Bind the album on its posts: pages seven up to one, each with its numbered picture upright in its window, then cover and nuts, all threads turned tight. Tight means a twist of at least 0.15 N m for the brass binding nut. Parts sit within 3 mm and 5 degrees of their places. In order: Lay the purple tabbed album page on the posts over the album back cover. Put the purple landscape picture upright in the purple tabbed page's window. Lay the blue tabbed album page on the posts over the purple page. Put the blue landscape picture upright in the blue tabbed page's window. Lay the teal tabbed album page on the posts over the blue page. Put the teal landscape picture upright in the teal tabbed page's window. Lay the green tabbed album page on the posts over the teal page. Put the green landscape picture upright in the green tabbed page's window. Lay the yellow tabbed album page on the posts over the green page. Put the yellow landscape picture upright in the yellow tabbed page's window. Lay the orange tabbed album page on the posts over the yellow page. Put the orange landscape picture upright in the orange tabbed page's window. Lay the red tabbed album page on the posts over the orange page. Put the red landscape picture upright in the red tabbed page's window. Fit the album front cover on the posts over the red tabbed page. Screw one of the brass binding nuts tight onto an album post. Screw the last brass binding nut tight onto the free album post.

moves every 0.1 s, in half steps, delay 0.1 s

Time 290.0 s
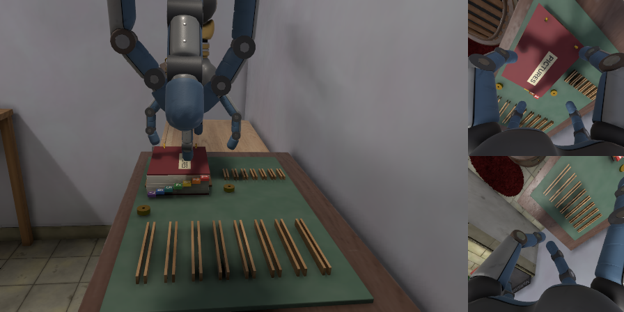C520 R484513336500600500599500513009t500486679i646500657m500514679r354500658e425417253 L476555433500600501493499600153t500592679i582500679m500420679r419500679e431431510

L515496489500458500500t500491500i488500500m500513500r512500500
L515496491500456498500t500490500i488500500m500512500r512500500
L515498491500456498500t500489500i488500500m500512500r512500500
L515498491500458500500t500489500i488500500m500512500r512500500e512506479
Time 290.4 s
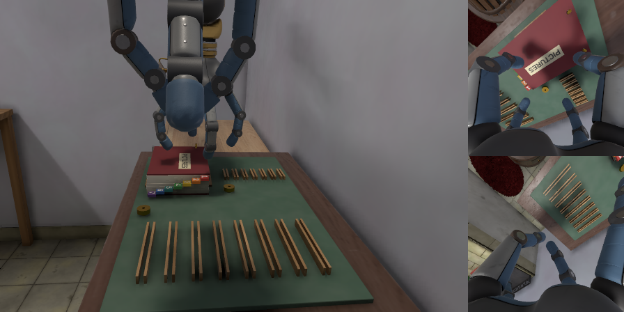C520 R484513336500600500599500513009t500486679i646500657m500514679r354500658e425417253 L480555430500600501460499592125t500579679i567500679m500435679r433500679e433432507

L515500491500458500500t500490500i488500500m500512500r512500500
L515502491500458498500t500489500i488500500m500512500r512500500
L515504491500458498500t500488500i488500500m500512500r512500500
L515504491500458500500t500488500i488500500m500512500r512500500e510512483
